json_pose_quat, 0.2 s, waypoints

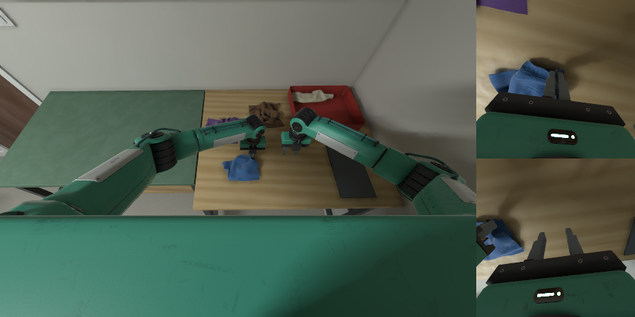R 566 -233 101, 0 0 -100, 0 -100 0, 40. L 592 -64 37, 0 0 -100, 1 -100 0, 4. Base. Head 0 60. Camera 123 -2 815, 50 0 -87, 0 -100 0
{"right": {"position": [0.566, -0.233, 0.101], "rotation": [0.002, 1.000, -0.002, 0.000], "gripper": 0.040}, "left": {"position": [0.592, -0.064, 0.037], "rotation": [0.001, -1.000, -0.003, 0.002], "gripper": 0.004}, "base": [0.000, 0.000, 0.000], "head": [-0.001, 1.046]}

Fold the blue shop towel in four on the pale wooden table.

{"right": {"position": [0.566, -0.232, 0.101]}, "left": {"position": [0.592, -0.056, 0.057], "rotation": [-0.006, -1.000, -0.002, 0.002], "gripper": 0.001}, "head": [0.001, 1.046]}
